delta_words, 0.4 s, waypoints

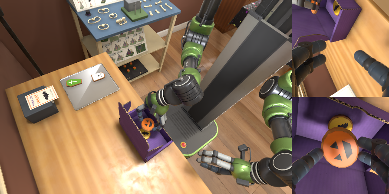R 76 601 235, -15 95 -27, 89 1 -46, 49, tips 0 -33 145, 12 32 146, -12 33 146. L 263 560 84, -78 56 30, 48 83 -29, 40, tips 0 29 146, 12 -28 147, -12 -28 147. Base. Camera 1486, 9 86 51, 99 -11 0

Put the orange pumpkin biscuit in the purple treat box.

R left 1 down 17 near 5 tipaway 4 tipright 2 close 15t500508498i500493499m500492499 L right 0 open 1t500499500i500500500m500500500
